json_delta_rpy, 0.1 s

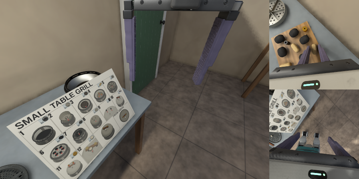R 371 -35 418, 0 0 -100, 0 -100 0, 128. L 203 885 31, -21 42 -88, 90 44 0, 35. Base. Camera 155 9 552, 77 8 -63, 10 -99 0

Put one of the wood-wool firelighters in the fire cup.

{"left": {"grip": 0.14}}
